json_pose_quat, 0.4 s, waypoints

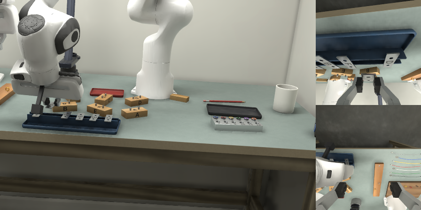R 534 -120 246, 0 0 -100, 0 -100 0, 80. L 458 48 72, -49 5 -87, -10 -100 0, 20. Camera 1575 333 438, -95 3 -30, 1 100 7
{"right": {"position": [0.534, -0.120, 0.246], "rotation": [0.000, -1.000, 0.000, 0.000], "gripper": 0.080}, "left": {"position": [0.458, 0.048, 0.072], "rotation": [0.012, -0.966, 0.047, 0.255], "gripper": 0.020}}

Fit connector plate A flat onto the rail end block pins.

{"left": {"position": [0.404, 0.158, 0.079], "rotation": [0.067, -0.934, 0.249, 0.247], "gripper": 0.000}}
